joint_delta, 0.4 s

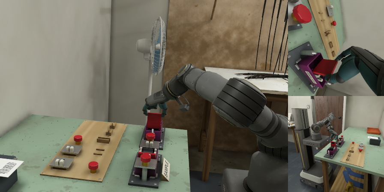R joints -51 61 -106 129 97 53 -106, 411 -238 107, -2 -53 -85, 100 -1 -1, 29, tips 13 10 105, 13 67 105, 5 37 53. Torso joints 437. Base. Camera 386 771 485, 6 -95 -30, -99 -8 6

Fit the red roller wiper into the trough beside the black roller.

R503502521509525488483485t501519497i502481497m500500500 B500500500
